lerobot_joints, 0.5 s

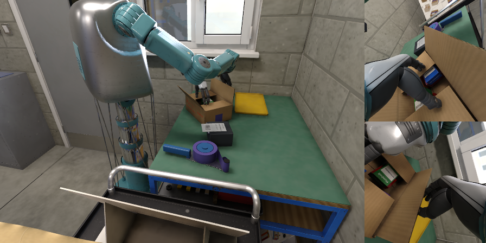R joints 44 33 -43 76 70 -53 -64, 572 -200 1008, 38 -6 -92, 26 96 4, 30, tips 14 24 124, 21 69 125, 4 69 125. L joints 59 -10 -85 41 92 -50 -60, 422 -142 930, 0 0 -100, 13 99 0, 96, tips 16 9 122, 21 -104 125, 4 -106 125. Torso joints 473. Base. Camera -238 -1043 1409, 44 75 -49, 86 -52 -3
{"right_j1.pos": 43.9, "right_j2.pos": 33.5, "right_j3.pos": -43.0, "right_j4.pos": 76.1, "right_j5.pos": 70.4, "right_j6.pos": -53.2, "right_j7.pos": -63.7, "right_grip.pos": 31, "right_thumb_x.pos": 13.9, "right_thumb_y.pos": 24.0, "right_thumb_z.pos": 124.2, "right_index_x.pos": 21.1, "right_index_y.pos": 69.4, "right_index_z.pos": 125.5, "right_middle_x.pos": 4.2, "right_middle_y.pos": 69.0, "right_middle_z.pos": 125.5, "left_j1.pos": 59.1, "left_j2.pos": -10.2, "left_j3.pos": -84.7, "left_j4.pos": 41.4, "left_j5.pos": 92.5, "left_j6.pos": -49.5, "left_j7.pos": -59.5, "left_grip.pos": 100, "left_thumb_x.pos": 15.8, "left_thumb_y.pos": 8.7, "left_thumb_z.pos": 122.5, "left_index_x.pos": 21.2, "left_index_y.pos": -104.4, "left_index_z.pos": 124.7, "left_middle_x.pos": 3.9, "left_middle_y.pos": -106.4, "left_middle_z.pos": 125.3, "t1.pos": 473.3, "forward.pos": 0.0, "left.pos": 0.0, "turn_left.pos": 0.0}

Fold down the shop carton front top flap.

{"right_j1.pos": 41.5, "right_j2.pos": 36.3, "right_j3.pos": -44.8, "right_j4.pos": 79.9, "right_j5.pos": 76.0, "right_j6.pos": -58.2, "right_j7.pos": -57.3, "right_grip.pos": 31, "right_thumb_x.pos": 15.9, "right_thumb_y.pos": 24.8, "right_thumb_z.pos": 124.2, "right_index_x.pos": 21.8, "right_index_y.pos": 69.4, "right_index_z.pos": 125.4, "right_middle_x.pos": 4.1, "right_middle_y.pos": 68.9, "right_middle_z.pos": 125.5, "left_j1.pos": 59.1, "left_j2.pos": -10.2, "left_j3.pos": -84.6, "left_j4.pos": 41.2, "left_j5.pos": 92.6, "left_j6.pos": -49.5, "left_j7.pos": -59.7, "left_grip.pos": 100, "left_thumb_x.pos": 15.0, "left_thumb_y.pos": 7.1, "left_thumb_z.pos": 122.7, "left_index_x.pos": 21.3, "left_index_y.pos": -106.1, "left_index_z.pos": 123.9, "left_middle_x.pos": 3.8, "left_middle_y.pos": -107.6, "left_middle_z.pos": 125.3, "t1.pos": 472.0, "forward.pos": 0.0, "left.pos": 0.0, "turn_left.pos": 0.0}
